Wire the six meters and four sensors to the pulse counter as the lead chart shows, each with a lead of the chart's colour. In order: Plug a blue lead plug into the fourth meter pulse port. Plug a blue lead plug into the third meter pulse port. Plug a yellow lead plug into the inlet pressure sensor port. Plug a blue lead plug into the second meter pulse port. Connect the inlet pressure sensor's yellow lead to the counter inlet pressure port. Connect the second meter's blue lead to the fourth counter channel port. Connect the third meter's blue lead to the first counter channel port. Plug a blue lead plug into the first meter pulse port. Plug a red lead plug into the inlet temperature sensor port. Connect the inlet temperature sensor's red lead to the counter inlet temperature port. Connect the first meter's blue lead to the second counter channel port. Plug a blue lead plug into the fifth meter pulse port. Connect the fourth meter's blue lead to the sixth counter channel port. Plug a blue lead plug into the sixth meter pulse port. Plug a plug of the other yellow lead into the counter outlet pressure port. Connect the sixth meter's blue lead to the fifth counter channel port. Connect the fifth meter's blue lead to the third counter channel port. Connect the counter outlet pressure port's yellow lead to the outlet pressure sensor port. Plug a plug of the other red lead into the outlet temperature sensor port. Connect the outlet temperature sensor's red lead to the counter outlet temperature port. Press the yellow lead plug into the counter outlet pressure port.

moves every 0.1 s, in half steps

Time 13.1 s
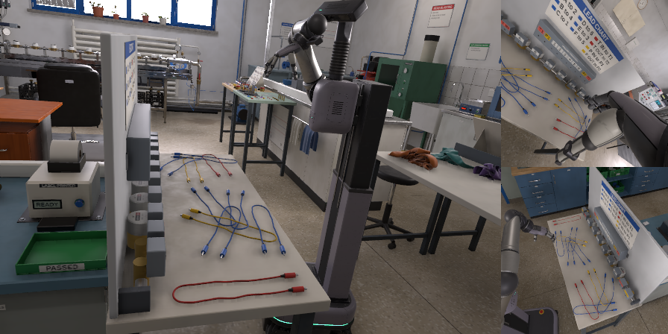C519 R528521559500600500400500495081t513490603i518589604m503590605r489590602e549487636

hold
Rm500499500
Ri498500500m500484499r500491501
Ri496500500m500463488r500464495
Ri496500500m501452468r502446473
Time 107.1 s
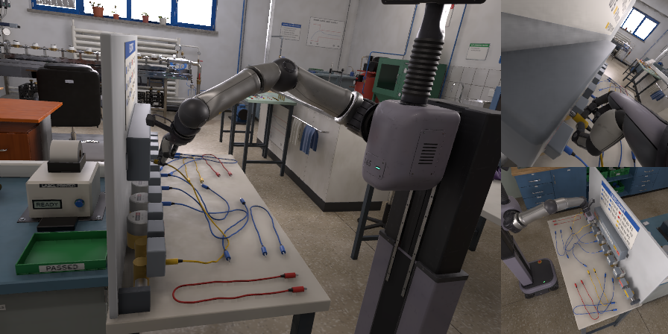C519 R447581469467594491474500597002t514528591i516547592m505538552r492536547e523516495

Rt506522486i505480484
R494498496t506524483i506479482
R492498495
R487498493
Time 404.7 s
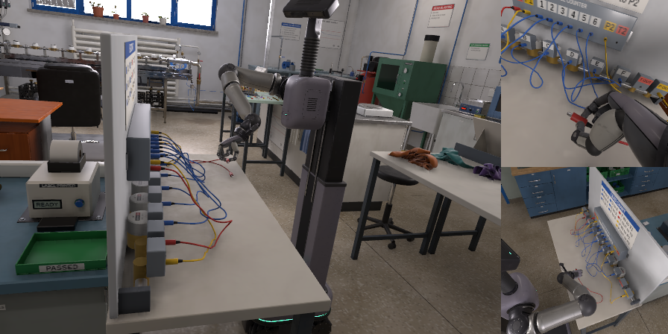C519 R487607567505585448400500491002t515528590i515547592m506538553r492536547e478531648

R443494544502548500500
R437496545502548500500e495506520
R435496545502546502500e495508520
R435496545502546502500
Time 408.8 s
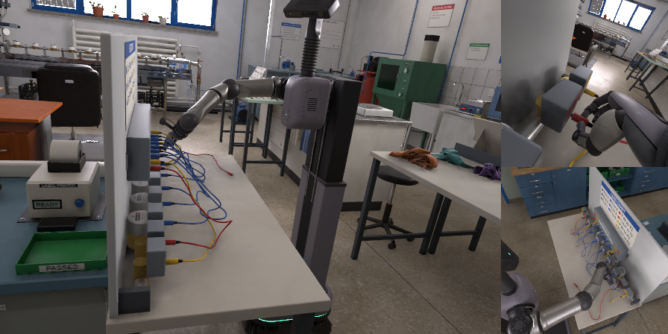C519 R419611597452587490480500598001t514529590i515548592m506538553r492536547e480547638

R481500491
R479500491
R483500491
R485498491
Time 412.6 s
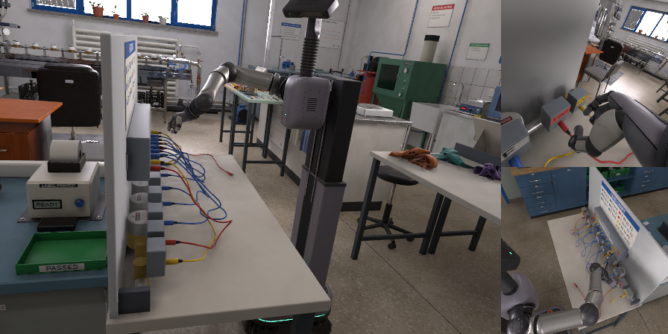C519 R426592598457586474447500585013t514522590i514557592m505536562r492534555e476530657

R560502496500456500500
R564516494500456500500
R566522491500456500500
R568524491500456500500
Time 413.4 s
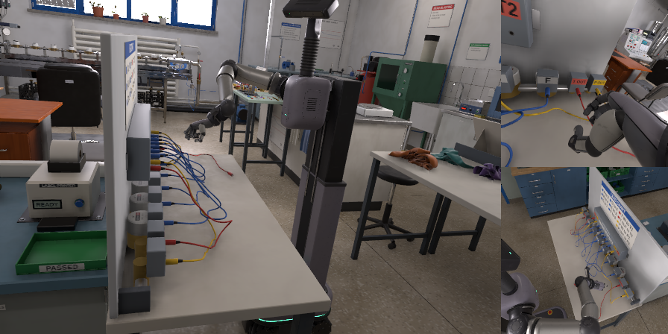C519 R449598595477586454410500544013t514522590i514557592m505536562r492534555e477528672

R567526489500456500500e502514524
R566526491500456500500
R566526491500454500500
R565526489498454500500
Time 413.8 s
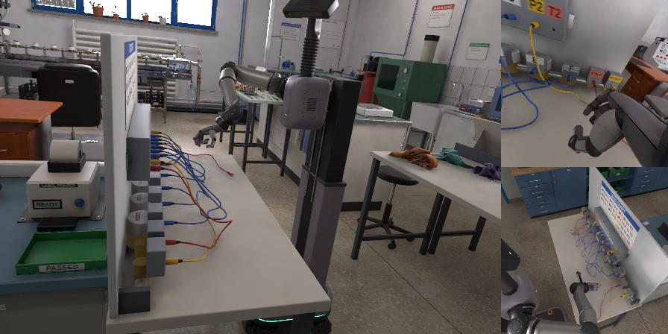C519 R461603593491586450402500518013t514522590i514557592m505536562r492534555e478530676

R567526489498454500500
R567526489500456500500
R565526489500456500500
R565526487500456500500
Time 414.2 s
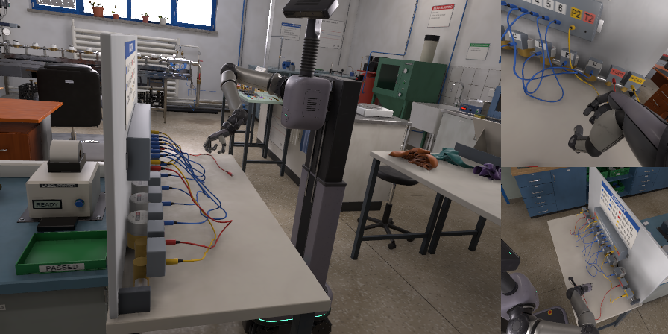C519 R475608591507586449401499486013t514522590i514557592m505536562r492534555e478532678

R561526490498454498500
R553524490498454498500e501514514
R543522491500454498500e501510514
R532522492500456500500e501508510
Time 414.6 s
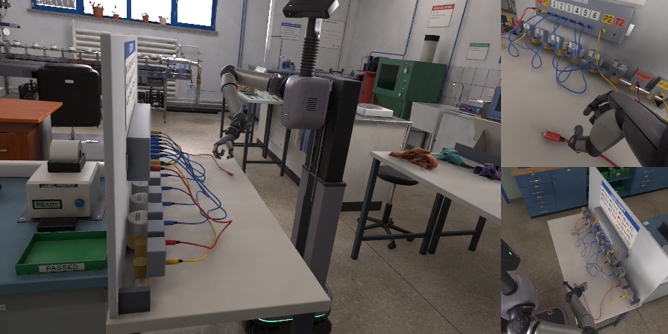C519 R485613590522585452409500459013t514522590i514557592m505536562r492534555e478534679

R520524495500458500500e501504508
R512522497500464500500e500502504
R506516498500476500500
R504510498500488500500
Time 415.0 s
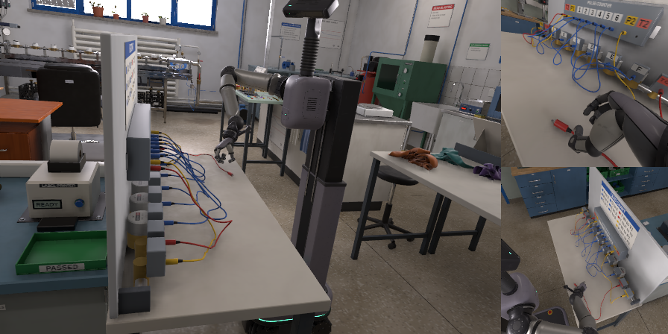C519 R487617589531585457419500442013t514522590i514557592m505536562r492534555e478535680

hold
R502500498500498500500
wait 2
R500500500
R502502498
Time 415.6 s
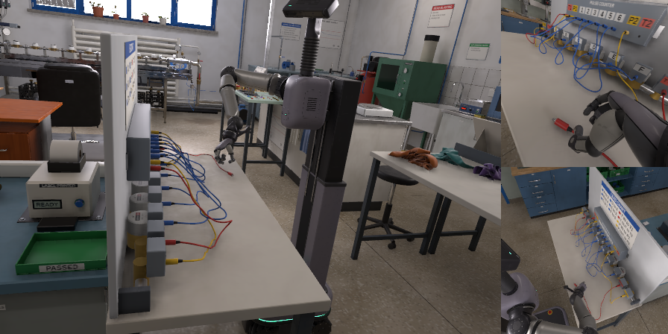C519 R487617589531585458420500441013t514522590i514557592m505536562r492534555e478535680

R505508492
R511516483
R516528477
R520534475500500498500
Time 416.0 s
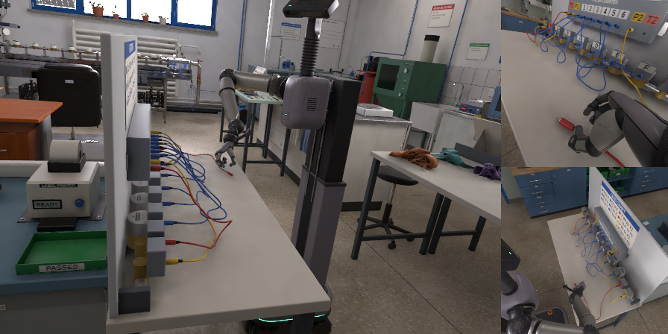C519 R488620587531585458420500441013t514522590i514557592m505536562r492534555e477538677

R518534477
R513530481498500500500t500504500i500496500
R509524489t501505500i501495500
R504518496i501495500
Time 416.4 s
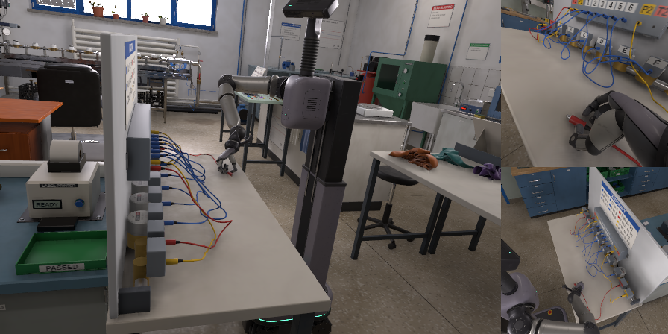C519 R491626584532584457420500441008t515525591i515554592m505536562r492534555e476544674

Rt500503500i501495500
R502504500i501495500
Ri500495500
Rt500502500i500499500
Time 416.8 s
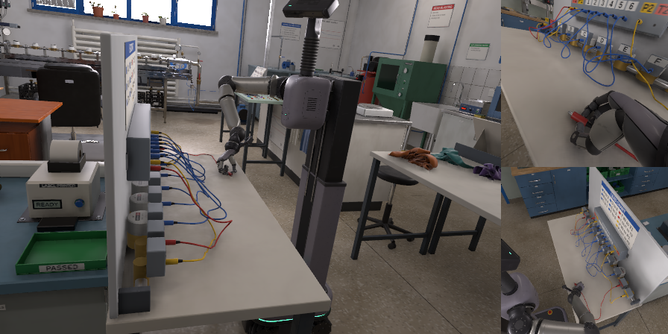C519 R491627584532584457420500441004t515527591i515549592m505536562r492534555e476546674

Rt501503498i501495497m500500499r500500499
Rt501510494i502490493m500500497r500500497
R500496498t502514491i503485490
R500488498m500500497
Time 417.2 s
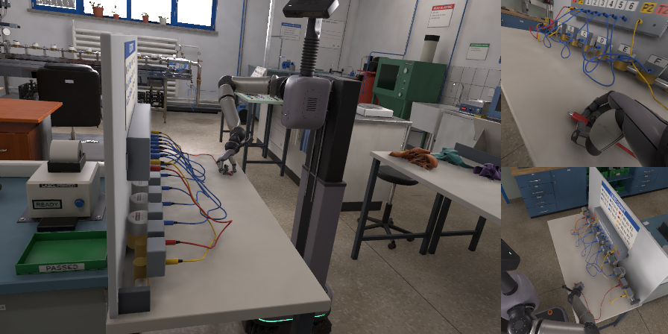C519 R491627584532584457420500441001t515529589i515548591m505536559r492534553e476546674

R502476498t502514493i503485491m500500497r500500498
R502466500r500500498
R502454500m500500497r500500498
R500450500t502515492r500500498
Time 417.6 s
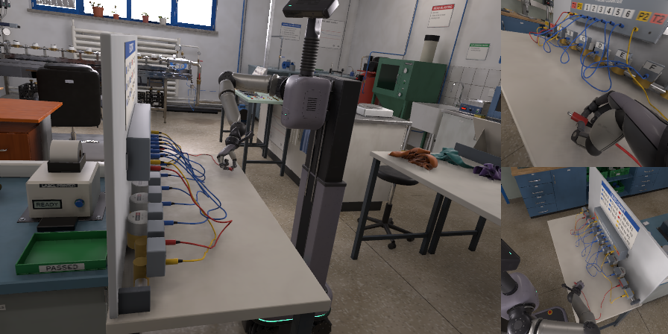C519 R491620584532584457420500441001t515528590i516548591m505536556r492534551e476541674

R502454498
R502464498m500500498r500500498
R502478498
hold
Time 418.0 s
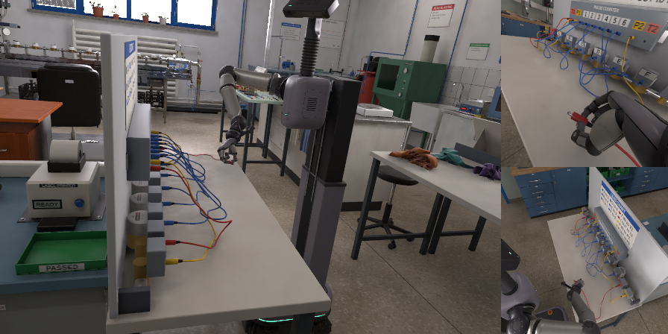C519 R491614584532585457420500441001t515529590i516548591m505536554r492534549e477534674

Rm500501499r500501499
hold
hold
B501504500
Rm500501499r500501499 B505515500
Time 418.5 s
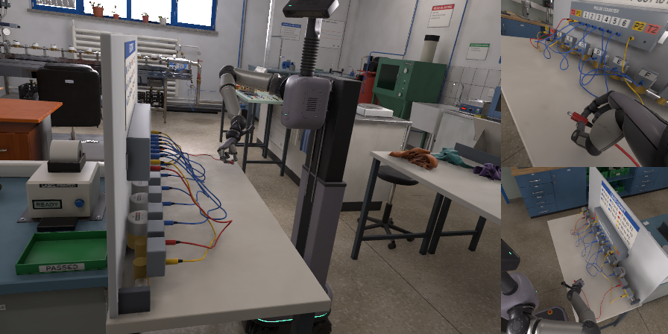C519 R491614583532584457420500441002t515529590i516548591m505537553r492535548e477534674

B511530501
B515541501
B516546501
B515543501
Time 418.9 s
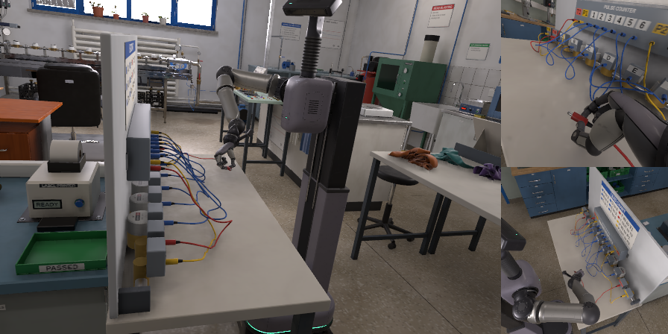C519 R489615565532585457420500440002t515529590i516548591m505538552r492536547e475534656

B512534501
R503498508500500500500 B507519500
hold
hold
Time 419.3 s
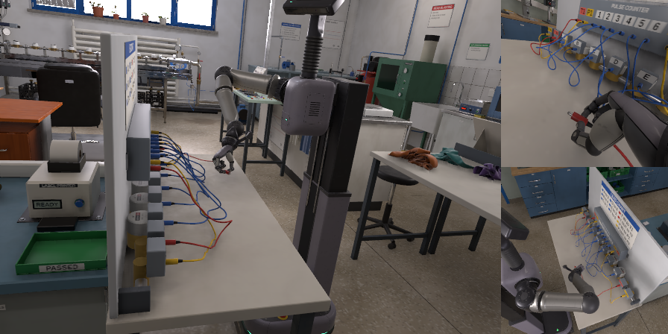C519 R489615555532585458420500440002t515529590i516548591m505538552r492536547e474534646

hold
hold
hold
hold
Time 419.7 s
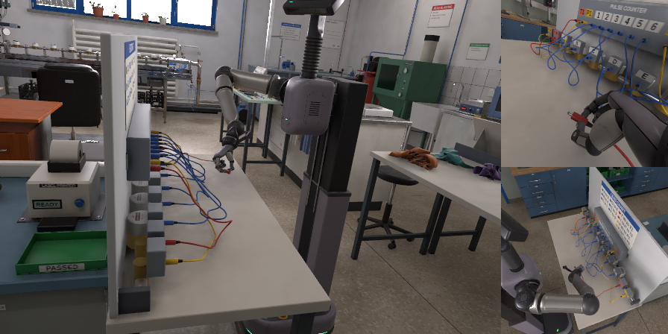C519 R489615556532585457420500440002t515529590i516548591m505538552r492536547e474534646

hold
hold
R500498500500508500500i503484489
R500496500502516500500
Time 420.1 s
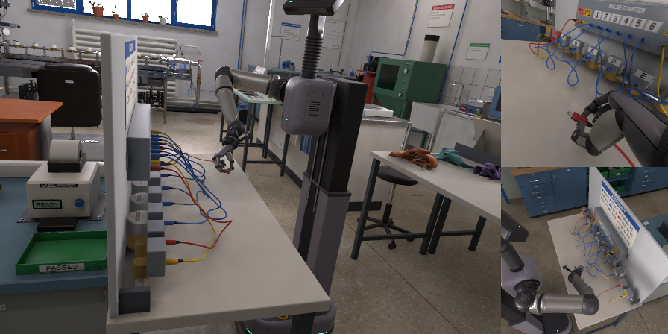C519 R489614556531585457418500442002t515528590i516547591m505538552r492536547e474534646

R496490500504530500500
R488482501504538498500
R480472501504544498500
R470464502506546498500
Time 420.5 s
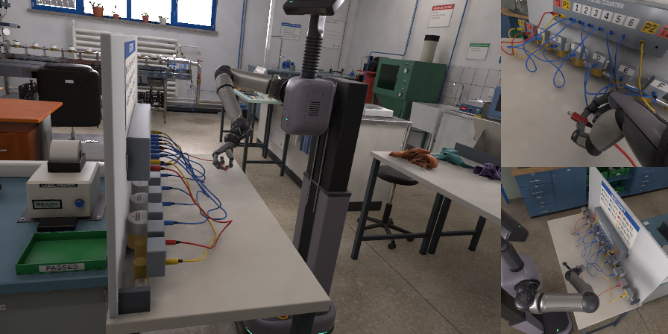C519 R486612556523585453409502460002t515528590i516547591m505538552r492536547e474533644

R462454503506546498500
R456448501504546498500
R452444503504546498500
R450442504504544496500e508464495
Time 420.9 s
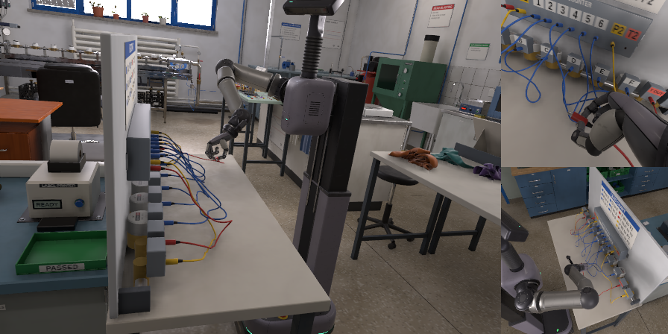C519 R478603557510586451401505487002t515528590i516547591m505538552r492536547e475526642

R450442504504544496500e508466495
R450442502504544496500
R450442502504546496500
R450442502504546496500
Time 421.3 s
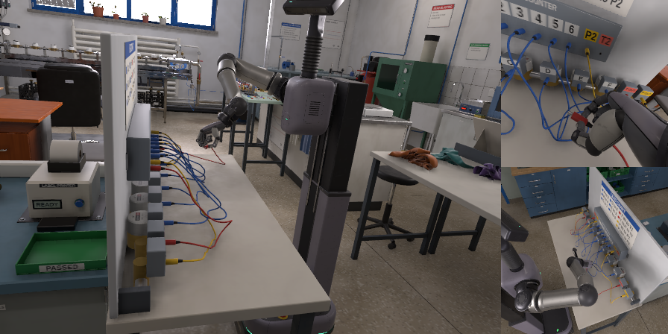C519 R467592558498587451402508519002t515528590i516547591m505538552r492536547e476520641

R450442504502546496500
R450442504502546496500
R450442502502546496500
R450442502502546496500
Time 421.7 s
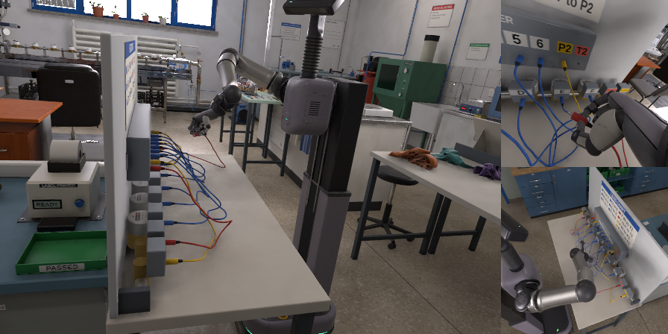C519 R457581559487588454412511546002t515528590i516547591m505538552r492536547e478515638

R450442502502544494500
R450442502500544494500
R450442502500544496500
R452444501500546496500
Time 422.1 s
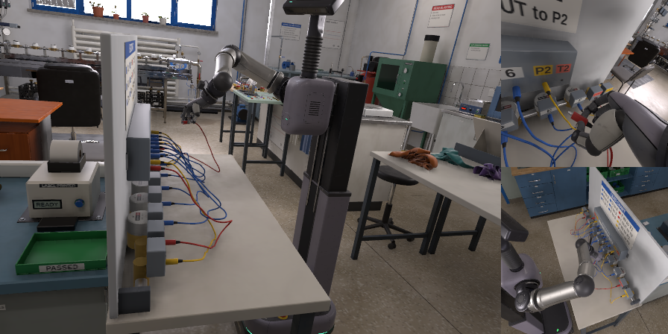C519 R448571559478589459428513568002t515528590i516547591m505538552r492536547e480511634

R452450501500546496500
R452462499500546496500
R452488495498544496500
R451516493498544496500
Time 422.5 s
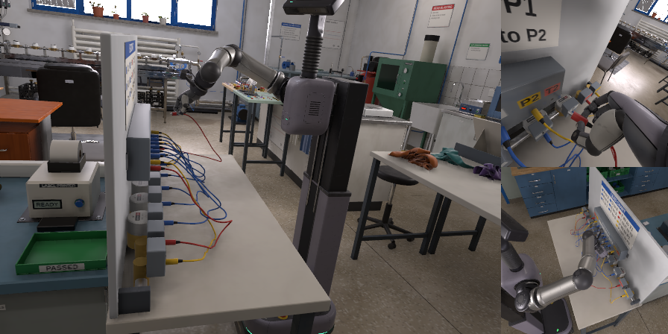C519 R438566559470589466451516586002t515528590i516547591m505538552r492536547e480511626

R455540491498546496500
R459554491498546496500
R467560490498542496500
R471558490498538498500
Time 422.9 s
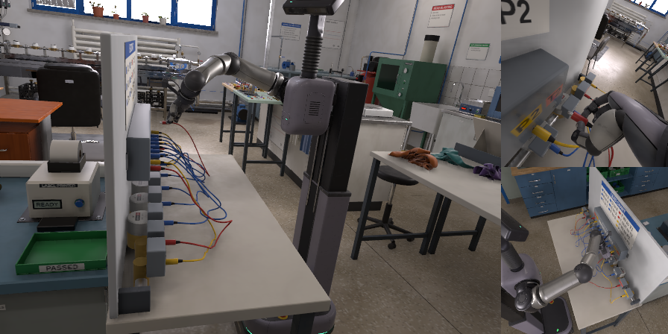C519 R431576558464590474477518596002t515528590i516547591m505538552r492536547e480518616

R481542493498526498500
R490526495
R496510498
R500504500
